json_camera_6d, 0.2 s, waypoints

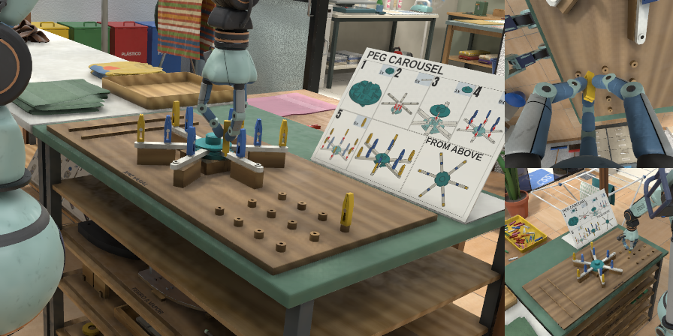R -46 -67 1139, -6 94 32, 100 7 -2, 11, tips 0 -11 146, 13 6 146, -13 6 147. Base. Camera 1302, 8 -94 -32
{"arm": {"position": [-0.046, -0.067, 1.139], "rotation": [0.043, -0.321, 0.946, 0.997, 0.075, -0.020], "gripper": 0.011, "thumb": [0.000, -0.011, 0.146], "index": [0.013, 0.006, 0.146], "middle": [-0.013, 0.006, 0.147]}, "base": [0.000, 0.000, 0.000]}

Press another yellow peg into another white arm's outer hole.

{"arm": {"position": [-0.097, -0.083, 1.175], "rotation": [0.300, -0.293, 0.908, 0.951, 0.165, -0.261], "gripper": 0.000, "thumb": [0.000, -0.004, 0.142], "index": [-0.002, 0.001, 0.139], "middle": [0.002, 0.001, 0.140]}, "base": [0.000, 0.000, 0.000]}
